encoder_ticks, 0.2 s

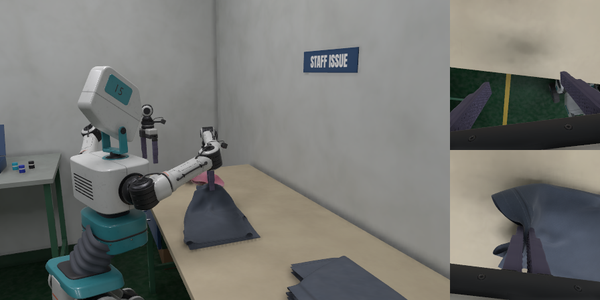R joints 104 3 -89 58 99 -107 -103, 521 -39 894, -5 -13 -99, -37 -92 15, 7. L joints 127 60 -101 90 109 -110 -155, 438 366 982, 0 0 -100, -13 -99 0, 128. Torso joints 204. Base. Camera -563 -1328 1441, 66 72 -21, 74 -68 -2
3226,2083,1037,2706,3171,833,882,7,3492,2726,895,3072,3289,792,282,128,204,0,0,2048

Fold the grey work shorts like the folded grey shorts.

3245,2092,1020,2712,3194,833,879,5,3491,2727,895,3071,3289,792,282,128,204,0,0,2048
